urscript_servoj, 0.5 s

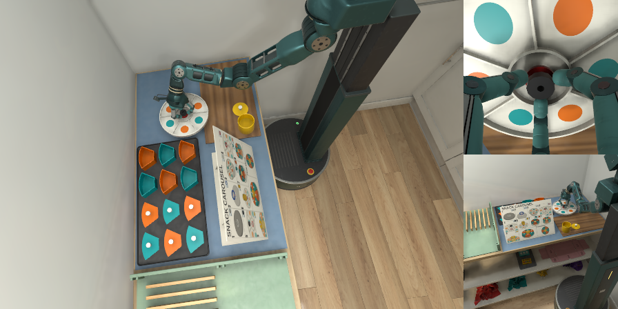R joints 8 45 65 33 -88 127, 643 -17 56, 0 -1 -100, -63 -78 1, 34, tips 0 -26 151, 22 12 152, -22 13 152. Torso joints 669. Base. Camera 434 668 1117, 1 -37 -93, -99 14 -6
servoj([0.1349, 0.7885, 1.1419, 0.5753, -1.5317, 2.2091])
rq_move(196)
set_thumb([0.000, -0.026, 0.151])
set_index([0.022, 0.012, 0.152])
set_middle([-0.022, 0.013, 0.152])
set_torso([0.669])
set_base([0.000, 0.000, 0.0000])

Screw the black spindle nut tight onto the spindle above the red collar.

servoj([0.1514, 1.0587, 0.5743, 0.6853, -1.7853, 1.4069])
rq_move(205)
set_thumb([0.000, -0.022, 0.152])
set_index([0.021, 0.012, 0.151])
set_middle([-0.019, 0.011, 0.152])
set_base([0.000, 0.000, -0.0001])
